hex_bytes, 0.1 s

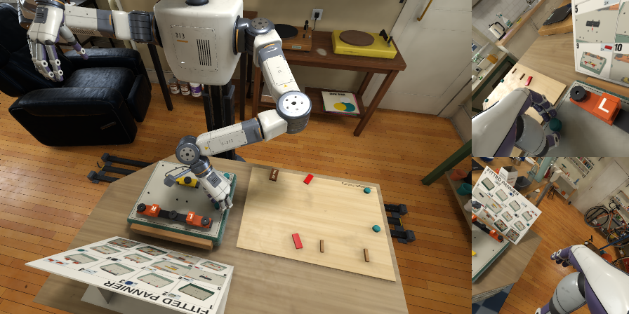R -468 321 591, 0 100 0, -21 0 -98, 96, tips 15 -12 123, 21 106 124, 4 106 125, -13 107 122, -28 104 102. L -68 685 343, -1 100 -1, -80 0 60, 24, tips 14 -29 124, 24 -68 125, 6 -68 124, -10 -43 55, -22 -42 51. Base. Camera 772, 0 78 62, 100 1 0

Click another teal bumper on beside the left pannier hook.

8008008008008008000008008008008008008008008008008008008008008008008077E87CE8087F67FFB6B80080080080080080080080080080082680D80080D833800800800
